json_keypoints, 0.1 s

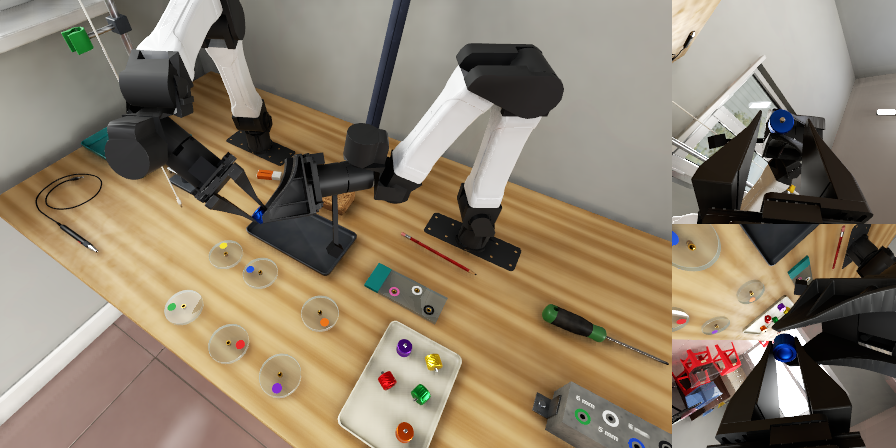R 350 -23 174, -12 80 -59, -89 17 42, 24. L 347 -4 169, 79 -60 11, 39 63 67, 48. Camera 618 311 634, -53 -35 -77, -54 84 -1
{"right": {"points": [365.0, -119.1, 245.0, 370.0, -27.0, 165.2, 331.0, -19.5, 183.4]}, "left": {"points": [251.6, 67.8, 155.9, 359.9, 17.4, 191.9, 333.7, -25.6, 146.3]}}

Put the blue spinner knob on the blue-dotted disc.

{"right": {"points": [367.8, -130.4, 252.5, 369.2, -37.8, 174.3, 339.0, -31.8, 188.3]}, "left": {"points": [248.8, 78.7, 145.9, 355.5, 25.1, 178.6, 331.3, -13.2, 137.1]}}
